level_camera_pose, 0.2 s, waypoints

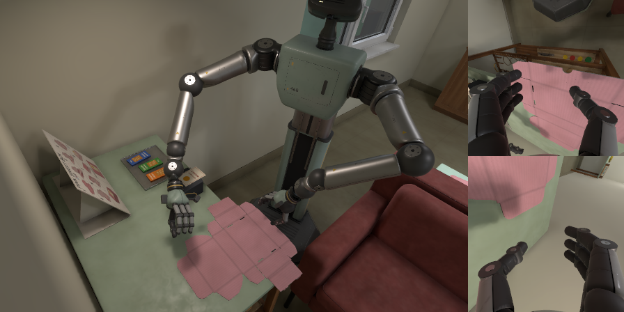R -133 902 617, 19 46 -87, 52 -80 -31, 62, tips 0 -41 145, 23 39 147, 0 39 147, -23 39 147. L 220 970 776, -38 90 23, 50 41 -76, 79, tips 0 49 145, 23 -48 147, 0 -48 147, -23 -48 147. Base. Camera 1824, 4 65 75, 100 -7 0
R467725404519546413552420469062t500500500i500500500m500500500r500500500 L555742444462590523550541424079t500500500i500500500m500500500r500500500 B500500500

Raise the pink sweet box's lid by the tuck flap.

Ri500501500 L556752444462590523551541424079t500499500
